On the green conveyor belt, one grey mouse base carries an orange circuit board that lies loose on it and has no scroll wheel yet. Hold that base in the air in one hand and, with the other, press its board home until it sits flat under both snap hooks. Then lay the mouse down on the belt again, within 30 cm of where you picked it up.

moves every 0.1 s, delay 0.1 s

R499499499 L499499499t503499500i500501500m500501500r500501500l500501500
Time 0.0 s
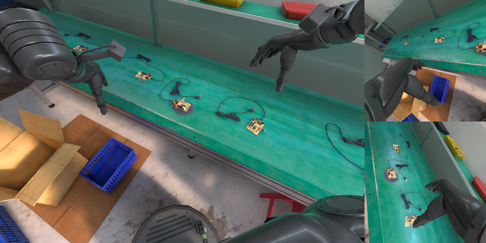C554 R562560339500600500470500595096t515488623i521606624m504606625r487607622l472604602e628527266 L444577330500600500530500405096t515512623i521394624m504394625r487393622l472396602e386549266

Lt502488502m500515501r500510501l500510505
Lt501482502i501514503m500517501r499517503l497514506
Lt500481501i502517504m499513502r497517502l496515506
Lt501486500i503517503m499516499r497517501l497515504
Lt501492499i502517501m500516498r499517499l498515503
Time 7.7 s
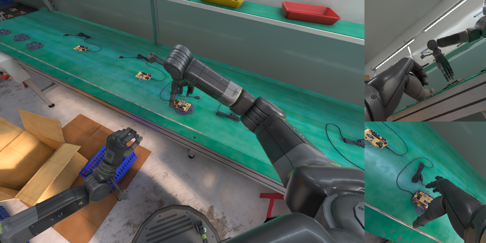C554 R501613363485597482541523588096t515488623i521606624m504654602r487607622l472604602e566583316 L466616319551519584493598482008t518487624i520466605m505462605r491467567l481467563e388601225

R502499500
hold
hold
hold
R500505499
R500511499500499500500
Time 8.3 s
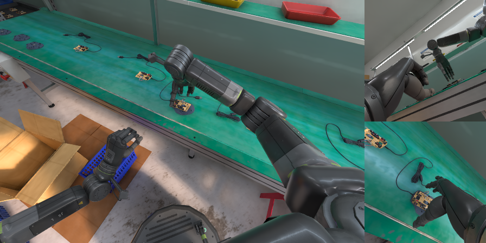C554 R501613364485597482541523588096t515488623i521606624m504654602r487607622l472604602e566583316 L466616319551519584493598482008t518487624i520466605m505462605r491467567l481467563e388601225

R500516498
R500516499
R500512499
R500507499
R500502499
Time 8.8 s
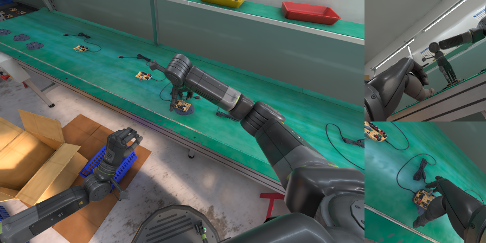C554 R501621363485597482540523589096t515488623i521606624m504654602r487607622l472604602e567586314 L466616319551519584493598482008t518487624i520466605m505462605r491467567l481467563e388601225

hold
hold
R500501500
R500503500
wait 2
R499502497
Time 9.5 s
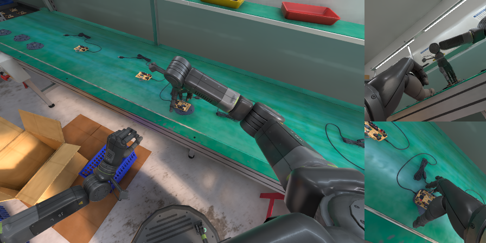C554 R501621364486597483540522589096t515488623i521606624m504654602r487606622l472604602e567587315 L466616319551519584493598482008t518487624i520466605m505462605r491467567l481467563e388601226

R498501494
R495500488499501501500
R491499483499502501500
R489499478500504501500
R488499475500505501500
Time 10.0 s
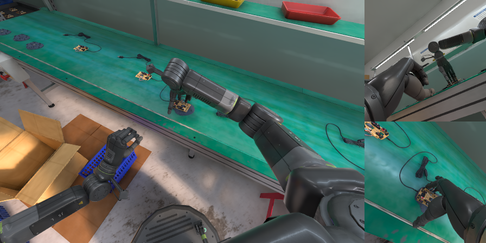C554 R499621360485597483542522588096t515488623i521606624m504654602r487609621l472604602e565588314 L466616319551519584493598482008t518487624i520466605m505462605r491467567l481467563e388601225

R487499473499506501500e491505498
R487500474499506500500e491500501
R488500475499505500500e492497503
R487500474500504500500e493495504
R487500475500503501500e493494504
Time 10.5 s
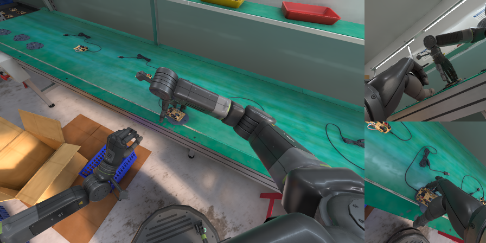C554 R491621346483597485551522583096t515488623i521606624m504654602r488609621l472604602e560589314 L466616319551519584493598482008t518487624i520466605m505462605r491467567l481467563e388601226

R489500476e494493504
R491499480e495492504
R493500484e496491504
R495500489e497491504
R497500492e498493503 L501499499
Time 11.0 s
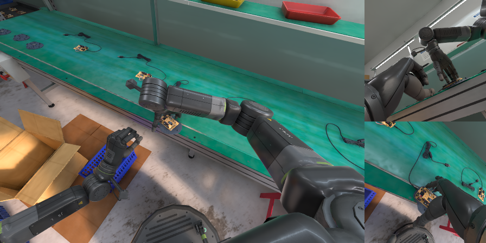C554 R486621336483597486552521582096t515488623i521607624m504654602r488609621l472604602e558584316 L466616319551519584493598482008t518487624i520466605m505462605r491467567l481467563e388601225

Re499497502
hold
hold
hold
R499500498
R499498497e500494502
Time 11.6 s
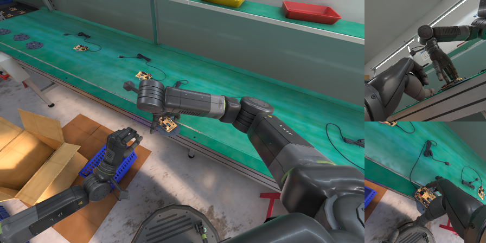C554 R486621334483597485552522582096t515488623i521607624m504654602r488609621l472604602e558583317 L466616319551519584493598482008t518487624i520466605m505462605r491467567l481467563e388601225

R501489500e502483506
R505478506500499501500e506473509
R509470509501493501500e514466511
R512469508502487501500e521461510
R513470507503484500500e525461507
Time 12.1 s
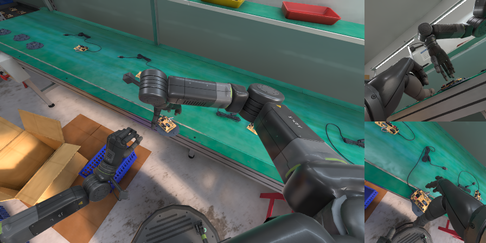C554 R488611337483597485544521587096t515488623i521606624m504654602r487607622l472604602e563569321 L466616319551519584493598482008t518487624i520466605m505462605r491467567l481467563e388601225

R513472506504483501500e526466502
R513474505504482501500e526475499 L505500500
R513474505504482501500 L511502502500501500500
R513474506503482501500 L519504505500502500500
R513475506503483501500 L524505507500503500500
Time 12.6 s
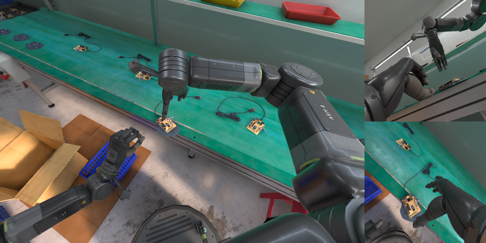C554 R494597340486598487514515598096t515488623i521606624m504654602r487607622l472604602e576557321 L470617320553519583493598482008t518487624i520466605m505462605r491467567l481467563e390603228

R511480504503487500500 L528506507500503500500
R507486502503491500500 L527505507500503500500
R503492501501495500500 L521504506500503500500
L514503504
L507501501
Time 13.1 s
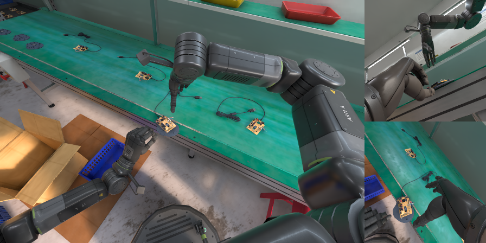C554 R498592342488599488499512599096t515488623i521606624m504654602r487607622l472604602e582554319 L481620323557519580492598482008t518487624i520466605m505462605r491467567l481467563e397607234

hold
hold
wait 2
Rt505503501i500502499
Rt532522502i501509496r500503499
Rt556552490i503525486r499512495l498504497
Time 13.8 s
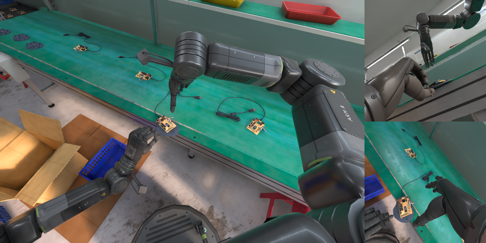C554 R498592342488599488500512599096t519490624i521606624m504654602r487607622l472604602e582554319 L482620323557519580492598482008t518487624i520466605m505462605r491467567l481467563e398608234

Rt552579470i505535476r497524488l494507495
Rt517587454i505528477r496527484l491513489
Rt484567461i503514486r496523482l491515486
Rr498514488l494511489
Rt489511493i499500500m500499502
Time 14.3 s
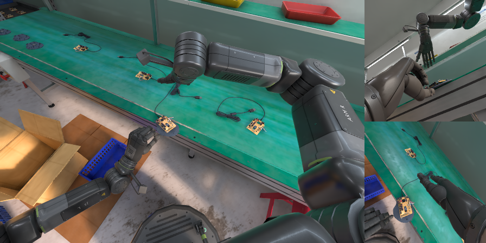C554 R498592342488599488500512599032t562600577i526640601m504654602r483642600l462617592e582554319 L482620323557519580492598482008t518487624i520466605m505462605r491467567l481467563e398608234

Rt496495505i494480516m499482514r500493506l498502498
Rt495480512i490448526m499429522r502455522l501481511
Rt485467512i493423520m501399489r505411505l509440509
Rt473458502i497434506m503418459r506412465l515424480
Rt472463494m503463456r505446450l513447457
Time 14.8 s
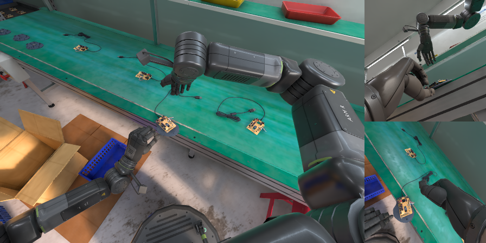C554 R498592342488599488500512599000t543570588i517562628m505551599r488555604l469557599e582554319 L482620323557519580492598482008t518487624i520466605m505462605r491467567l481467563e398608234

Rt479475493i500488497m501492479l508482465
Rt490490496i500498499m500498493l503498486
Rt497497498i500498500m500500495r501500494l501500495
Rt498498498i500497499m500500496l500500496 L501499500
Rt498498499i500498500r500501497 L502499502501501500500
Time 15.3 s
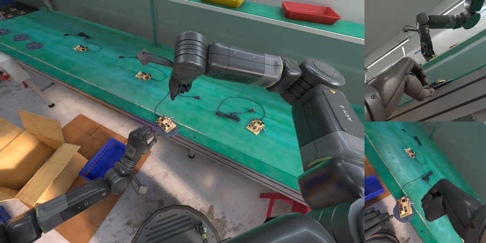C554 R498592342488599488500512599000t523546581i517550625m506544575r490540568l478538562e582554319 L482620323557519580492598482008t518487624i520466605m505462605r491467567l481467563e398608234

Ri500498499l500500499 L505500506
Ri500499500 L508500510500502500500
L510501511500503500500
L509501511500503501500
L507501508
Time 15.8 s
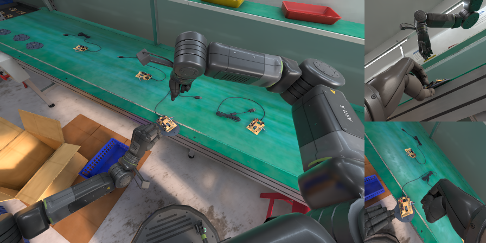C554 R498592342488599488500512599000t521544580i517547624m506544574r490540566l478539560e582554319 L486621328559519578492598483008t518487624i520466605m505462605r491467567l481467563e400608239

L504501504
L502501500
hold
hold
hold
Lt499482501
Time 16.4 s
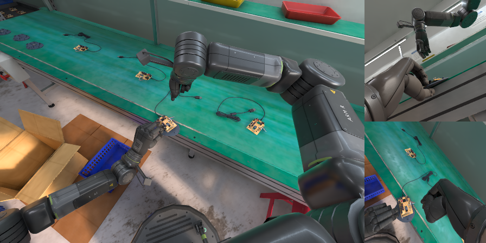C554 R498592342488599488500512599000t521544580i517547624m506544574r490540566l478539560e582554319 L487622330560519578491598483008t518487624i520466605m505462605r491467567l481467563e402608241

Lt498485501
Lt499483501
Lt499484500i499501500
Lt498483499m500501500
Lt498477496i498505497
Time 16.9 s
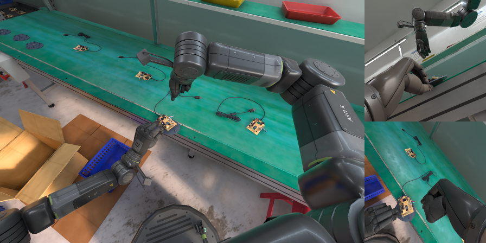C554 R498592342488599488500512599000t521544580i517547624m506544574r490540566l478539560e582554319 L487622330560519578491598483000t516475627i520463607m505461606r491467567l481467563e402608241

Lt500468491i498508493m500505498
L500499500t501464488i498510491m500507496
Lt501463487i500510489m500509494
hold
hold
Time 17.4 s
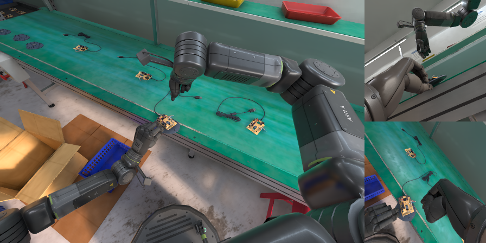C554 R498592342488599488500512599000t521544580i517547624m506544574r490540566l478539560e582554319 L487622330560519578491598483000t515473627i520462607m505460607r491467567l481467563e402608241

Lt503484497i499505497m500503498
Lt505474492i499508496m501504496
Lt505467490i499508497m501505495
Lt505464488m502507493
Lt504464487i499509493m502508492
